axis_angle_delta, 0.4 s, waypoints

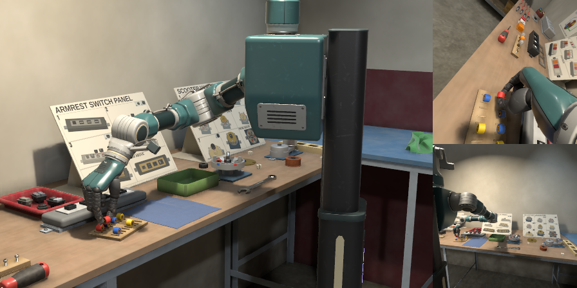R 454 91 48, -1 0 -100, 41 91 0, 2, tips 15 34 125, 16 59 126, 7 44 69, -10 40 61, -21 40 55. Base. Camera -148 1330 515, 25 -95 -21, -97 -26 0

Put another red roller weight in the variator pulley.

position: 0.2 0.1 8.3; gripper: 0.1; thumb: 0.0 0.8 -0.2; index: 0.1 -0.9 -0.3; middle: 0.0 0.0 -0.3; ring: 0.0 0.0 -0.2; little: 0.0 0.1 -0.3
base: 0.0 0.0 0.0
